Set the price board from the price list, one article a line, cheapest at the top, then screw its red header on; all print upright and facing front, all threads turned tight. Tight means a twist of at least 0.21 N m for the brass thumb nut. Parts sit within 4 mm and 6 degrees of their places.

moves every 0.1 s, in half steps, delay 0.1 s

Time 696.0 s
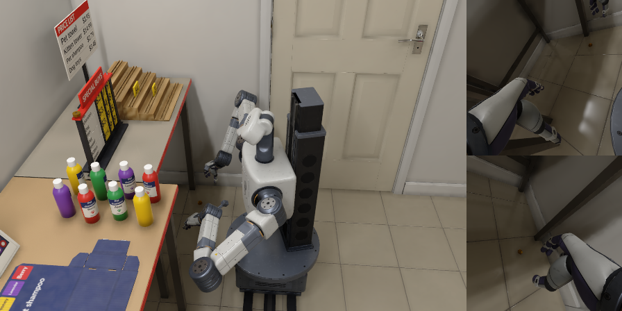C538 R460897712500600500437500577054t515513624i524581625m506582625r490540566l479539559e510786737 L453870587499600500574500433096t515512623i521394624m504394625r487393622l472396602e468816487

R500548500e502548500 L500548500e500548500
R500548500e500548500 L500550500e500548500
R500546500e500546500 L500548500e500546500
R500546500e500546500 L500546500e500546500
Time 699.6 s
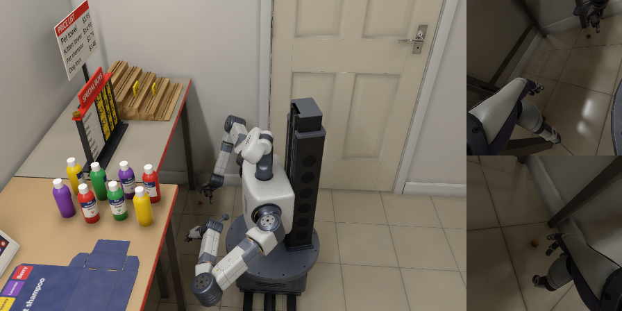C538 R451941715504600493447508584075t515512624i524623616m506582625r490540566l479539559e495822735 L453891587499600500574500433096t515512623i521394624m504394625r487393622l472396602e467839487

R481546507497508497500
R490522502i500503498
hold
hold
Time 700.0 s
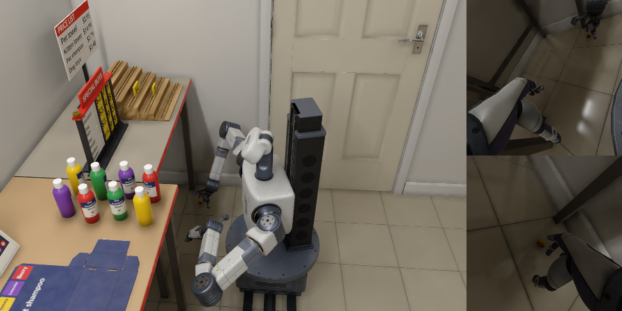C538 R448949716505599491451511587075t515512624i523624615m506582625r490540566l479539559e488829733 L453891588499600500574500433096t515512623i521394624m504394625r487393622l472396602e467839487

Ri500501499
R500502500i500499500
R500516502
R500530502
R503532497i500499501
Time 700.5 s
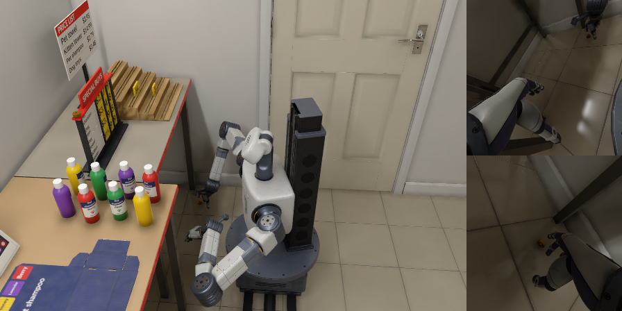C538 R448950716505599491451511587076t515512624i524625614m506582625r490540566l479539559e487830732 L453891587499600500574500433096t515512623i521394624m504394625r487393622l472396602e467839487

R504524491
R503512489
R503506487i500501500
R505502486
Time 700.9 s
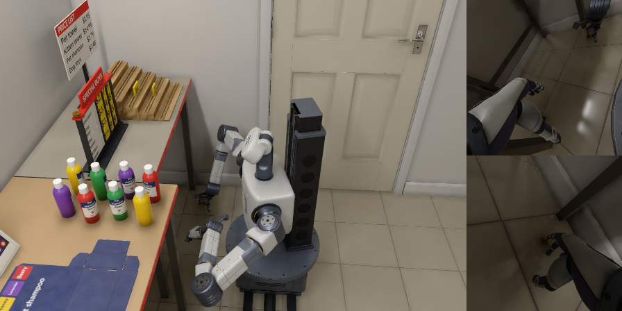C538 R449955715505599491451511587076t515512624i523625614m506582625r490540566l479539559e485834731 L453891587499600500574500433096t515512623i521394624m504394625r487393622l472396602e467839487

R506502484
R504500484i501496502
R504502484i501494504
R505500486i500498501
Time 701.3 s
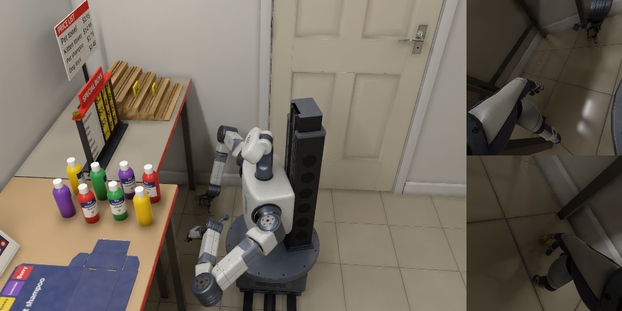C538 R450955712505599491451510587076t515512624i524625614m506582625r490540566l479539559e484835730 L453891587499600500574500433096t515512623i521394624m504394625r487393622l472396602e467839487

R505500486i500501499
R505500486i500503498
R503500487i500502499
R502500491
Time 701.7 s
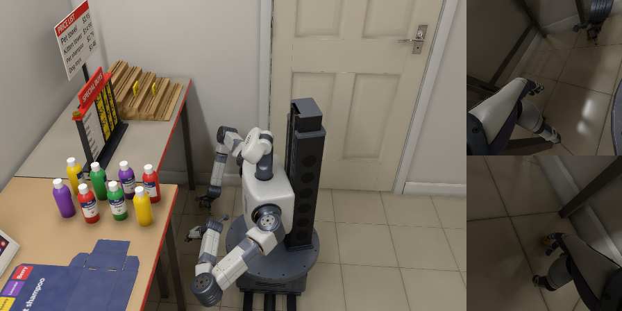C538 R450955710505599491451511587076t515512624i524624614m506582625r490540566l479539559e484835730 L453891587499600500574500433096t515512623i521394624m504394625r487393622l472396602e467839487

hold
hold
R493488512502496501500t500503500i500476510m500496500
R485478524503492503500t500504500i500464511
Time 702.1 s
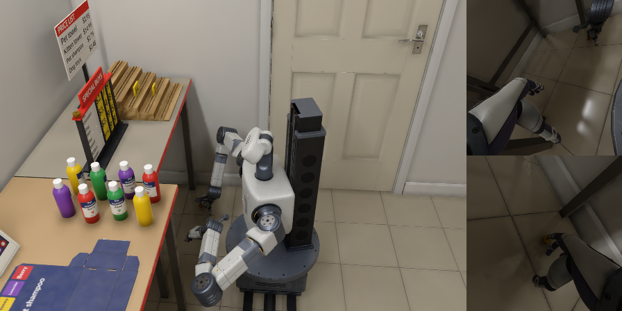C538 R451955709505599491451511587075t515512624i524624615m506581625r490540566l479539559e484836730 L453891587499600500574500433096t515512623i521394624m504394625r487393622l472396602e467839487

R476480535505488505500i500469508
R473494540507488504500i500481502
R471504542507486504500i500487500
R470504545507486504500t500498500i500494500
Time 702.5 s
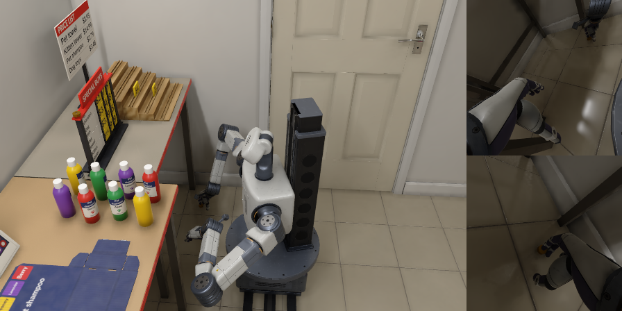C538 R446952716503600495444506583051t515516624i524586626m506578625r490540566l479539559e486833731 L453891588499600500574500433096t515512623i521394624m504394625r487393622l472396602e467839487

R471504542507486504500t500504500i500501500m500497500
R474502537505488505500t500501500i500496500m500499500e496498499
R485502524503492503500t500502500i500497500m500499500e496498499
Rt500499500i500496500m500501500e496498499
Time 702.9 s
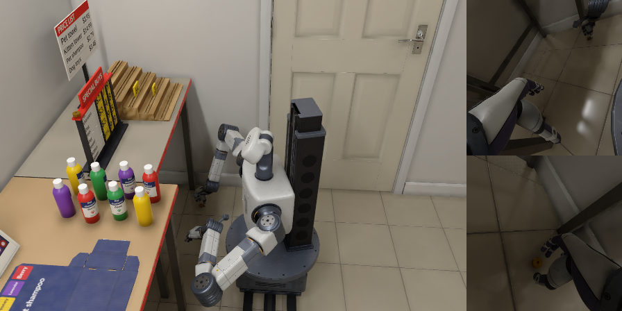C538 R440953724500600499437501578046t515518624i524581625m506576625r490540566l479539559e486833731 L453891588499600500574500433096t515512623i521394624m504394625r487393622l472396602e467839487

Ri500498500
Ri500498500
hold
R500510498t500504500i500495500m500496500
R498526499i500495500
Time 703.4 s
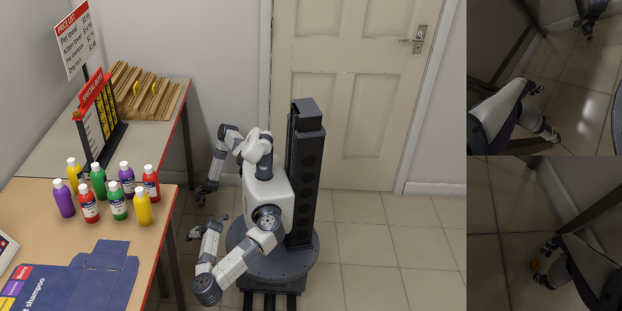C538 R440953724500600500436500577045t515517624i524578625m506577625r490540566l479539559e485832731 L453891587499600500574500433096t515512623i521394624m504394625r487393622l472396602e467839487

R498536499t500504500i500495500m500496500
R500534498t500504500i500498500m500499500
R502522500t500501500m500499500
R500510500t500503500i500498500m500498500
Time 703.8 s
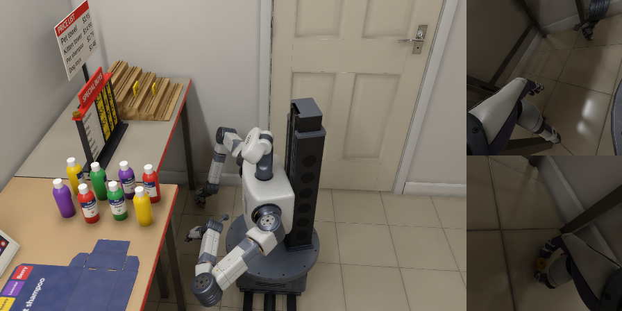C538 R440959724500600499436501577036t515521624i524572625m506572625r490540566l479539559e482837729 L453891587499600500574500433096t515512623i521394624m504394625r487393622l472396602e467839487

Rt499500500i500499500m500499500
Ri500501500
Ri500501500
Rt500504500i500495500m500496500
R500502500i500495500
Rt500505500i500495500m500496500
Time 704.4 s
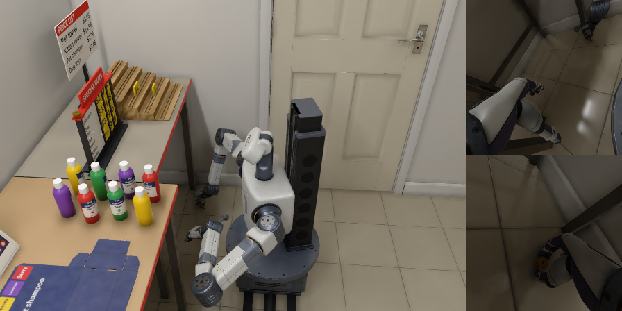C538 R440960724500600500436500577030t515524624i524570626m506569625r490540566l479539559e482838729 L453891587499600500574500433096t515512623i521394624m504394625r487393622l472396602e467839487

Rt500504500i500494500m500496500
Rt500502500i500497500m500499500
Rt500504499i500496499m500499500
Rt501508498i499495498m500497499r500500497l500501498
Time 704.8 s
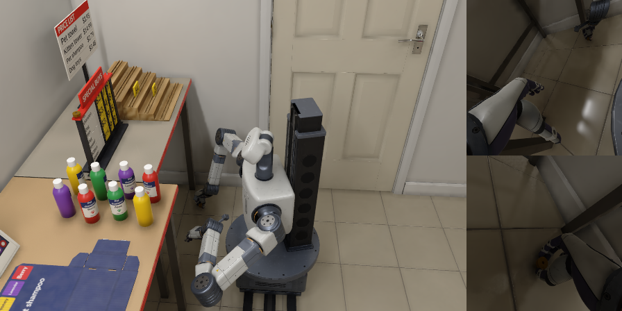C538 R440960724500600500436500577024t515528624i524568626m506566625r490540566l479539559e482837729 L453891587499600500574500433096t515512623i521394624m504394625r487393622l472396602e467839487

Rt501510497i499494498m500495498l501500497
Rr500500497l501500497
Rt500509498m500494498r500500497l501501497
Rr500500497l501500498
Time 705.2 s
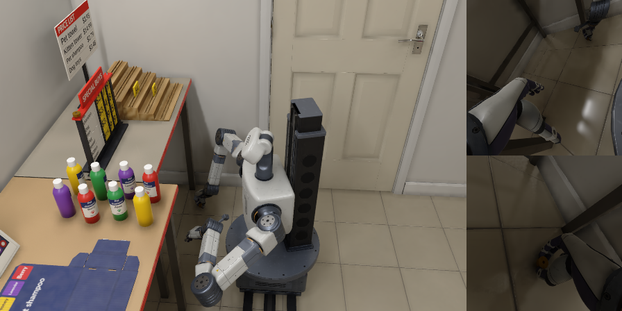C538 R440960724500600500436500577021t516530624i524565625m506566625r490540562l479539556e482838729 L453891587499600500574500433096t515512623i521394624m504394625r487393622l472396602e467839487

Rr500500497l500500498
Rr500500497l500500498
hold
Rr500501498l500501498
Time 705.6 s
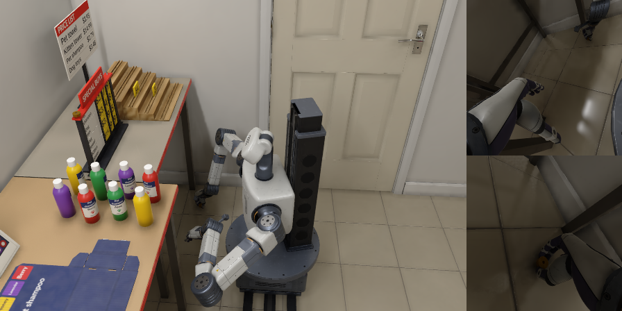C538 R440960724500600500436500577021t515530624i524565625m506566625r490540558l479540553e482838729 L453891587499600500574500433096t515512623i521394624m504394625r487393622l472396602e467839487

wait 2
R500496500r499501499l500501499
R500492500
R500484500
R500482500r500501499
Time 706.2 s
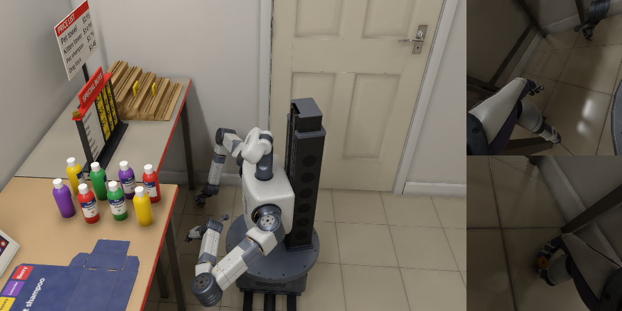C538 R440959724500600500436500577021t515530624i524565625m506565625r490542557l478541551e482837729 L453891588499600500574500433096t515512623i521394624m504394625r487393622l472396602e467839487

R500478500
R498478500
hold
R500494500
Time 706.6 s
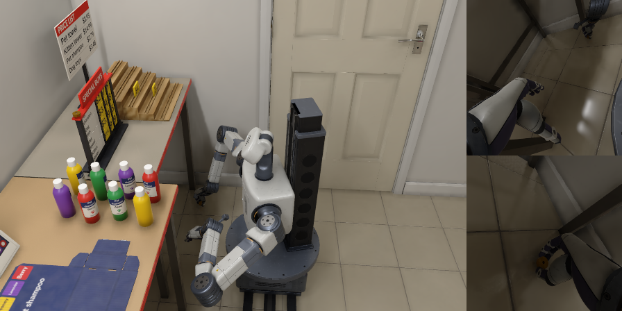C538 R440955724500600500436500577021t515530624i524565625m506565625r490542556l478541551e484834731 L453891588499600500574500433096t515512623i521394624m504394625r487393622l472396602e467839487

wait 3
Rr500501500l501499501
hold
hold
Rl501499501
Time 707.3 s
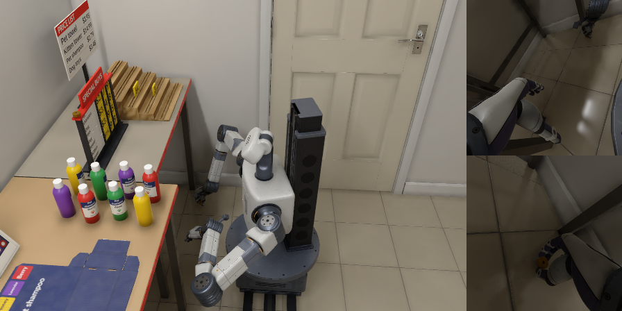C538 R440955724500600500436500577021t515530624i524565625m506565625r490543556l479540552e485834731 L453891588499600500574500433096t515512623i521394624m504394625r487393622l472396602e467839487

hold
Rl501499501
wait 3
R509484494
R517466485500498500500
R526448479500496500500
R531440476500494500500
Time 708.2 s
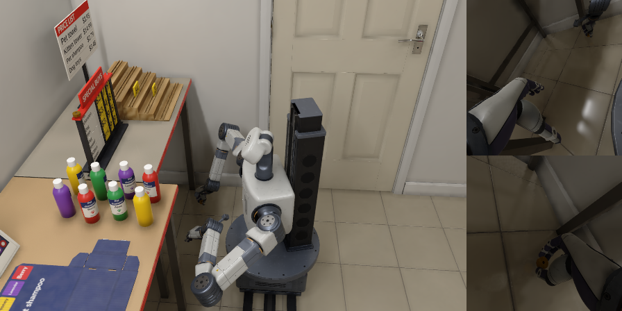C538 R442950722500600500436500577021t515530624i524565625m506565625r490543556l479539553e486832732 L453891588499600500574500433096t515512623i521394624m504394625r487393622l472396602e467839487

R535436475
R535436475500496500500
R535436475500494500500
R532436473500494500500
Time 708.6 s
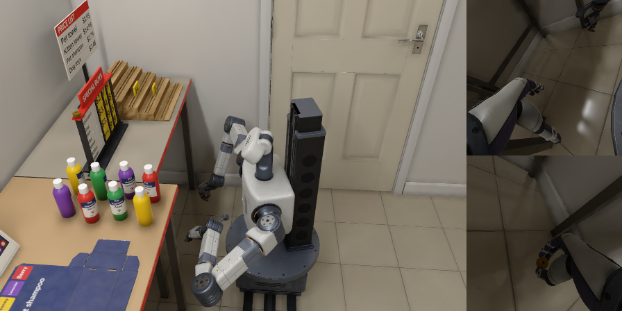C538 R449938717500600500433500575021t515530624i524565625m506565625r490543556l479539553e494823735 L453891588500600500574500433096t515512623i521394624m504394625r487393622l472396602e467839487

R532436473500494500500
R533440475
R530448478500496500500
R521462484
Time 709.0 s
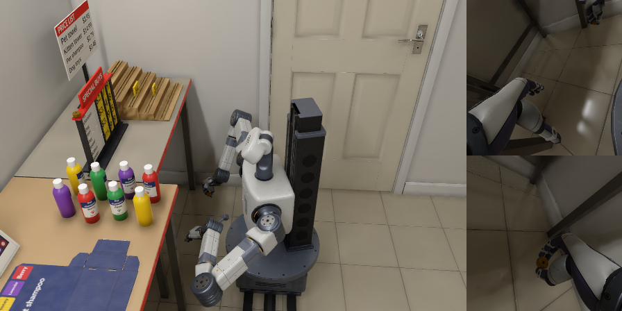C538 R456925712500600500431500572021t515530624i524565625m506565625r490543556l479539553e503814736 L453891587499600500574500433096t515512623i521394624m504394625r487393622l472396602e467839487

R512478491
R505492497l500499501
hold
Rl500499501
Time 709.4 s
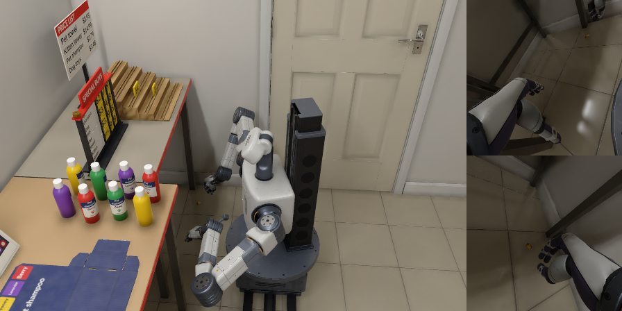C538 R458921711500600500430500572007t515538622i523561624m506560623r490543556l479539553e507811737 L453891587499600500574500433096t515512623i521394624m504394625r487393622l472396602e467839487

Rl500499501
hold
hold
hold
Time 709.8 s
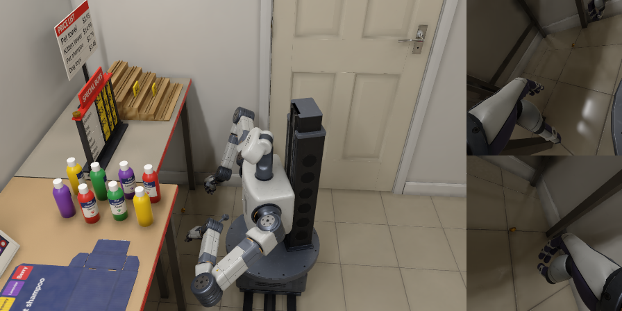C538 R458921711500600500430500572007t515539622i523561624m506560623r490543556l478537554e507811737 L453891587499600500574500433096t515512623i521394624m504394625r487393622l472396602e467839487

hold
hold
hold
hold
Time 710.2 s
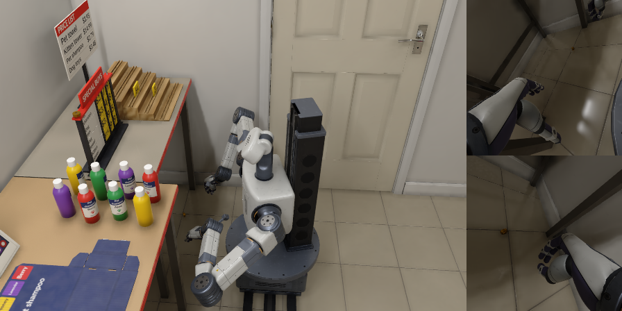C538 R458922711500600500430500572007t515539622i523561624m506560623r490543556l478537554e507811737 L453891588499600500574500433096t515512623i521394624m504394625r487393622l472396602e467839487

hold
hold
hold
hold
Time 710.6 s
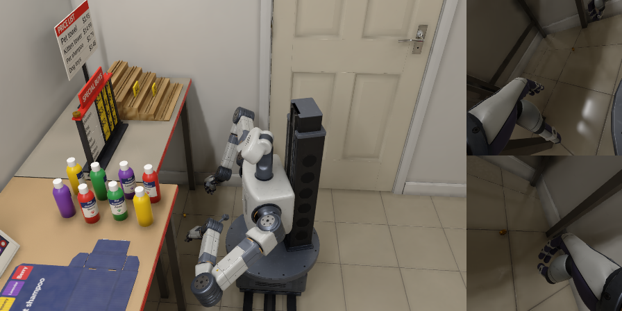C538 R458922711500600500430500572007t515539622i523561624m506560623r490543556l478537554e507811737 L453891588499600500574500433096t515512623i521394624m504394625r487393622l472396602e467839487

hold
Rt499490502i499505501m499505502
Rm499504501
Rt499490501i499505501
Rt499490501i499506501m499503500
Rt498490501i499506501m499504500
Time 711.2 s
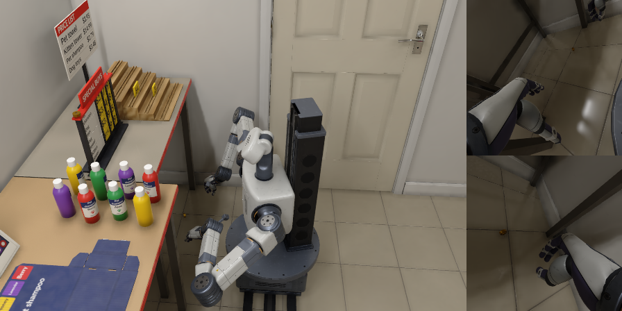C538 R458922711500600500430500572021t514529624i522566625m505564624r490543556l478537554e507811737 L453891588499600500574500433096t515512623i521394624m504394625r487393622l472396602e467839487

Rt498490501i499506501
Rt498490500i499506501m500504501
Rt499491500i500506501m500504501
Ri500506501m500504501
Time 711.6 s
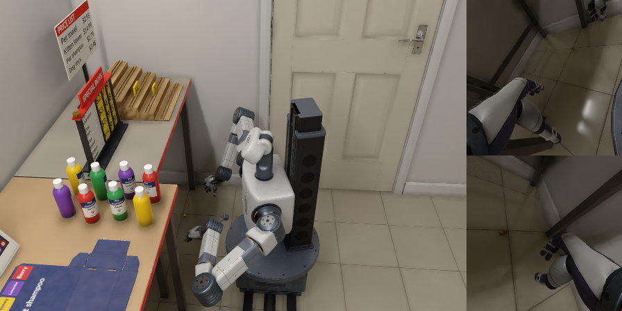C538 R458922711500600500430500572039t512517625i521574626m504568624r490543556l478537554e507811737 L453891587499600500574500433096t515512623i521394624m504394625r487393622l472396602e467839487

Ri500506500m500504500
Ri500506500m500504500
Ri500506500m500504500
Ri500506500m500504500
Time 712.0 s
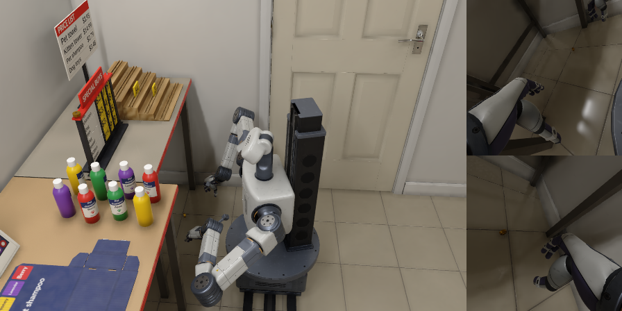C538 R458922711500600500430500572051t512511625i521582627m504573625r490543556l478537554e507811737 L453891587499600500574500433096t515512623i521394624m504394625r487393622l472396602e467839487

R496504501500494500500i500506500m500504501
R488514501500482498500i501506499m500504500
R478522501500472498500i501506500m500504500
R471528499499464496500i501506500
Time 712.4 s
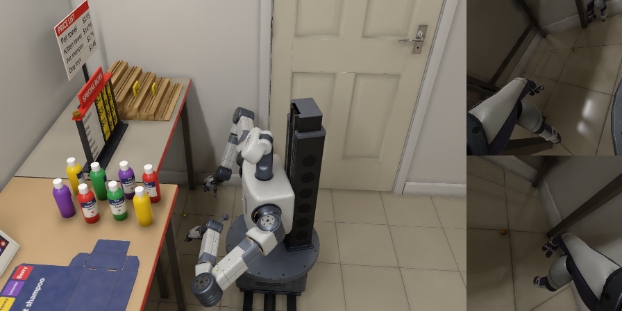C538 R457923711500600500427500568058t512511625i521589627m504579626r490543556l478537554e506811737 L453891587499600500574500433096t515512623i521394624m504394625r487393622l472396602e467839487

R468532502499460496500i500506499m500502500
R465534501499458496500i500506499
R465532501500458498500i500506499
R467532500500460498500i500506499
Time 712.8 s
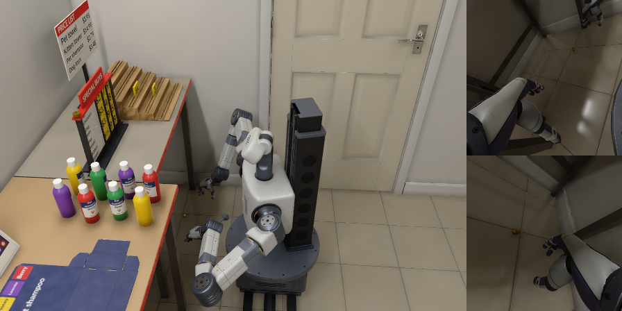C538 R451929711503600500412503547064t512511625i522597626m504581625r490543556l478537554e503813736 L453891587499600500574500433096t515512623i521394624m504394625r487393622l472396602e467839487

R468532502499460496500i500506499
R468534502499458496500i500505498
R468532502499458496500
R467532500499460496500
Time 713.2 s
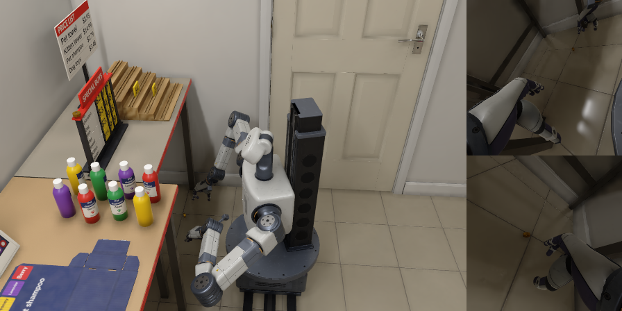C538 R444935711506600501402505520067t512511625i522604625m504582625r490543556l478537554e500817736 L453891587499600500574500433096t515512623i521394624m504394625r487393622l472396602e467839487

R465532501499458496500i500502499
R467532500500458498500
R467532500500458498500
R467532500499460496500i500503499
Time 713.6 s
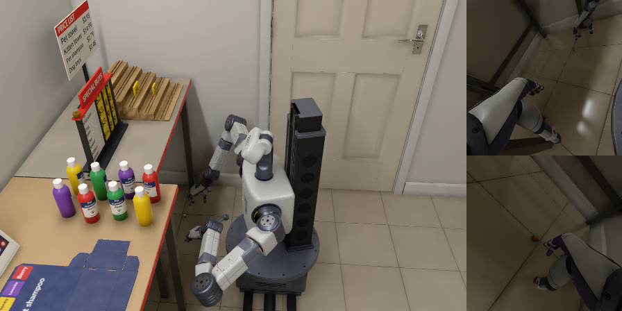C538 R438942711508600502401508491066t512511625i522601626m504582625r490543556l478537554e495822735 L453891587499600500574500433096t515512623i521394624m504394625r487393622l472396602e467839487

R468530502499464496500i500503499
R473524501500470498500
R482516500500478498500
hold
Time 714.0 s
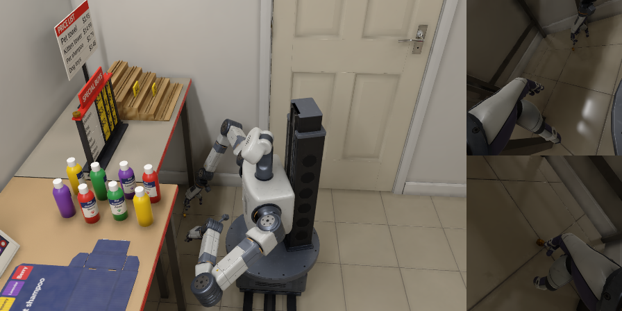C538 R432948711509599504406510467066t512511625i521601626m504582625r490543556l478537554e489828733 L453891588499600500574500433096t515512623i521394624m504394625r487393622l472396602e467839487

hold
hold
hold
R496502491500500498500
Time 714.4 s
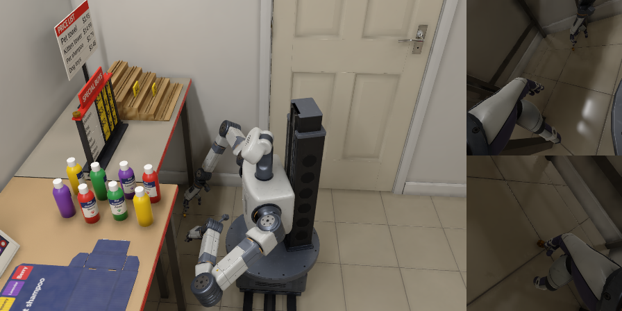C538 R430949711510599504408511462066t512511625i521601626m504582625r490543556l478537554e488829733 L453891588499600500574500433096t515512623i521394624m504394625r487393622l472396602e467839487

R489502488501500496500
R481498490503500495500
R483496496503500495500
R484496494502500493500
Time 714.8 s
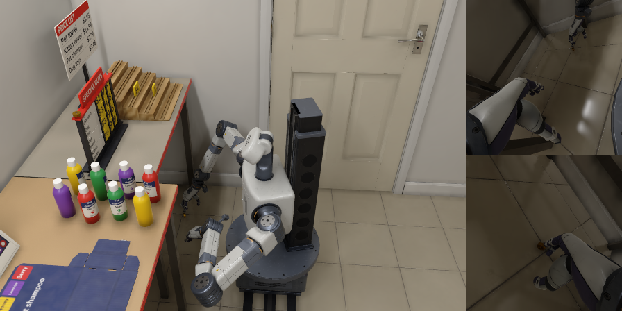C538 R428949710512599505408513462066t512511625i521601626m504582625r490543556l478537554e483828731 L453891587499600500574500433096t515512623i521394624m504394625r487393622l472396602e467839487

R484502494502500493500
R478508493504500493500
R486518495
R497518497
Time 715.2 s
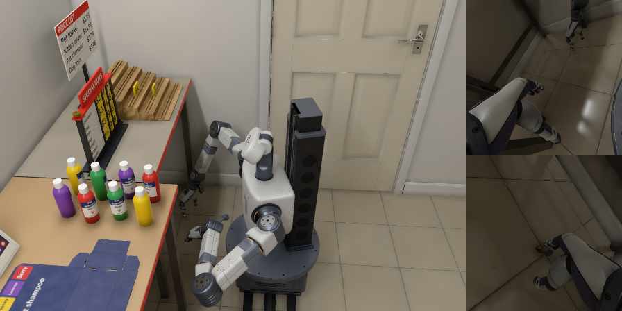C538 R425949709517598507409518462066t512511625i521601626m504582625r490543556l478537554e475825728 L453891587499600500574500433096t515512623i521394624m504394625r487393622l472396602e467839487

R511514501
R512506505
R514502507
R516500506i501502499
